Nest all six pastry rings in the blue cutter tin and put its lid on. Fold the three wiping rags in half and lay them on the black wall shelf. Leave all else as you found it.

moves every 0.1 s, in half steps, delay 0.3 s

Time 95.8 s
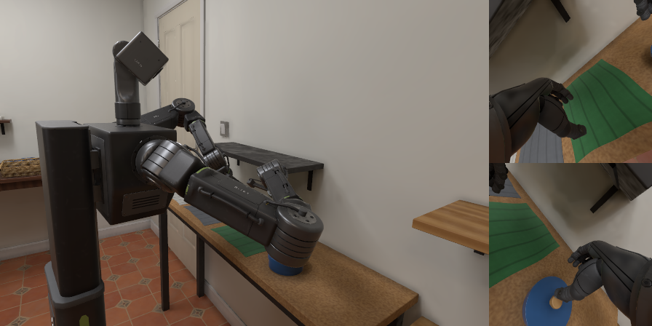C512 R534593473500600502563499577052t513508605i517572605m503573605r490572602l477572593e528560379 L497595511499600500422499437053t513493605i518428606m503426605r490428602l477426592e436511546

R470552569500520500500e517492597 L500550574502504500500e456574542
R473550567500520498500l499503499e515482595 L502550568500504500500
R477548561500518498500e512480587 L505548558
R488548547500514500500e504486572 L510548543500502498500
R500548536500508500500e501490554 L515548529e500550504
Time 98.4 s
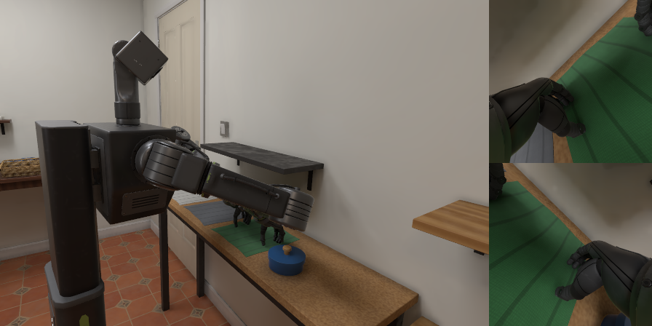C512 R529626500500600500581500558044t513510605i517566605m503567605r490566602l477568594e532561416 L502626538500600500419500442044t513489605i518433606m503433605r490434602l477432592e428540556

Rt500505500i500495500m500495500r500495500 Li500506500m500505500r500505500l500503500
Rt500505500i500494500m500495500r500495500 Lt500495500i500506500m500505500r500505500l500503500
Rt500506500i500494500m500495500r500495500 Lt500495500i500507500m500505500r500505500l500503500
Ri500494500m500495500r500495500 Lt500494499i500507499m500505500r500505500l500504500
Rt500506499i500493499m500495500r500495500 Lt500494500i500508499m500505500r500505500l500504500
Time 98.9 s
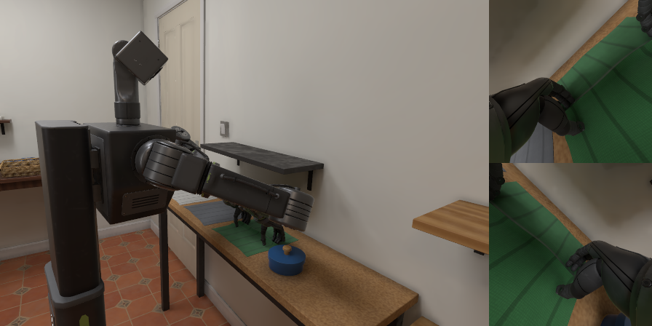C512 R529625500500600500581500558035t513513605i517560606m503560605r490559602l477576591e532561416 L502626538500600500419500442035t513486605i518437606m503439605r490441602l477436592e428540556

R498504498t500507499i500493499m500495500r500495500 Lt500494500i500508499m500505500r500505500l500504500
Ri500493500m500495500r500495500 Lm500505500r500505500l500505500
Ri500495500m500495500r500495500 Lt500494500i500505500m500505500r500505500l500505500
Rt500504500i500495500m500495500r500495500 Lt500493499i500504500m500505500r500505500l500506500
Rt500503500i500493499m500495500r500495500 Lt500493499i500504500m500505500r500505500l500506500
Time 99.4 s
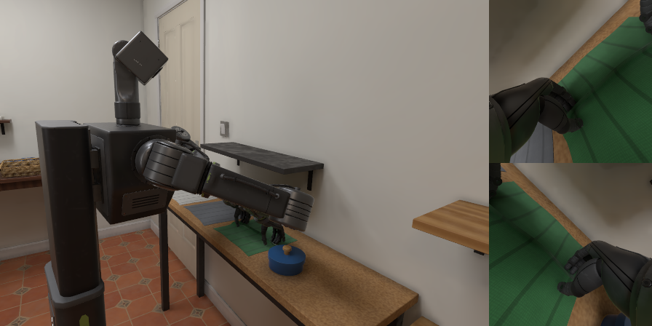C512 R529626500500600501581500558022t513518605i518553605m503553605r490551602l477576591e532561416 L502626538500600500419500442022t513481605i518446605m503447605r490449602l477441592e428540556

Rt500504500i500493499m500495500r500495500 Lt500497499i500505500m500505500r500506500l500506500
Rt499504500i500493499m500495500r500494500 Li500505500m500505500r500506500l500506500
Rt499504500i500494499m500494500r500494500 Li500505500m500505500r500505500l500506500
Rt500504500i500494499m500494500 Li500506500m500506500l500506499
R498504498t500505500i500495499m500499500 Li500506499m500505500l500506499
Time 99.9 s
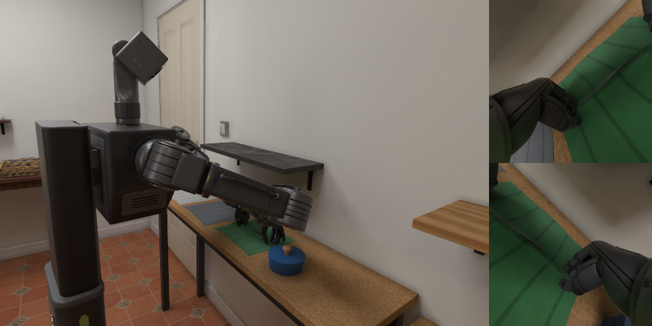C512 R529625500500600501581500558010t513524604i518546606m503546605r490544602l477576591e532561416 L502626538500600500419500442011t513476605i518452605m503453605r490456603l477450592e428540556

Rt500506500 Li500506498m500505499l501505500
Rt500503499i500498499m500499499 Lt501487497i499507497m500503498
Rt501513496i499493497m500494498l500499500 Lt502475492i499511495m501505497
Rt503524490i498487494m501490496l500498501 Lt504467485i498514492m501507495
Rt504532484i497482491m501489495l500498501 Lm501507496
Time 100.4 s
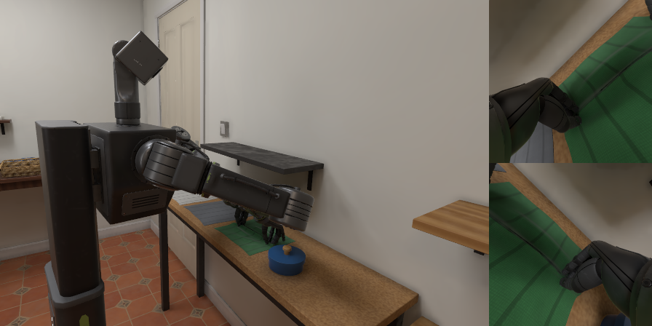C512 R529625500500600500581500558003t513526605i518541605m503542606r490538603l477576591e532561416 L502626538500600500419500442004t513477604i518460605m503461605r490461603l476459592e428540556

Rt504530485 Li501516492m500508496
Lt504470486
Rm500490494 Lt504470485i498517491m502509496
Rt504530484i497482490 Lt504469485i498517491
hold
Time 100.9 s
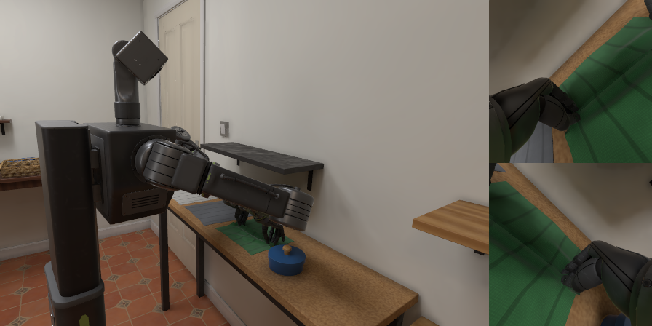C512 R529625500500600501581500558000t513530604i518540605m504539606r490538602l477574592e532561416 L502626538500600500419500442000t513472604i517460605m502461604r490461603l477460592e428540556

Ri497481490 Lt504468485m501510495
Ri497481490 Li497518490m501509495
R498502498 L498500500t503468484
R498498498 L498496500
R498488496 L498486500t503467484
R496474496 L496472498
R496462496 L494462496
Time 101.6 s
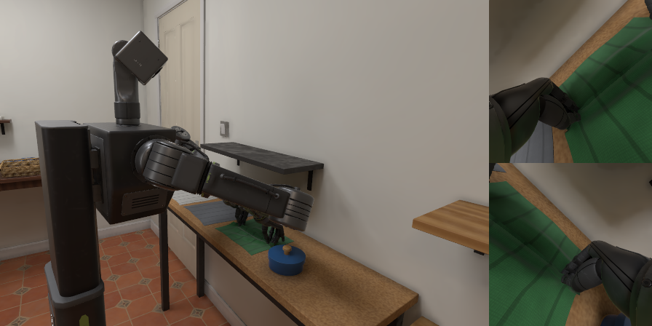C512 R529625500500600501581500558000t513530604i518541605m503539605r490538602l477573592e532561416 L502626538500600500419500442000t514472604i518460605m503462605r490461603l477460592e428540556

R494456496 L494456496
R494458496e508476500 L496458496
R496462498e510470503 L496462498
R498468498e510466505 L496468498
R498472498e508470504 L496472498
